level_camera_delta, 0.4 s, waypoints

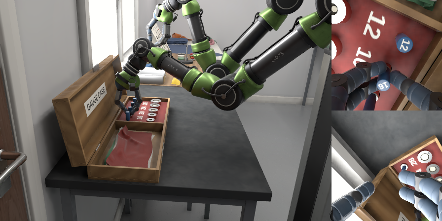R -43 183 1284, -31 95 2, 77 27 -58, 30, tips 0 -24 145, 12 23 146, -12 23 147. L -127 409 1038, 4 100 2, -97 5 -25, 4, tips 0 11 145, 12 -9 146, -12 -11 146. Base. Camera 464, 1 36 93, 100 -3 0

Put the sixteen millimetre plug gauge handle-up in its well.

R500500500500500500501t500500500i500500500m500500500 L500500500500500500506t500504500i500497500m500497500 B500500500
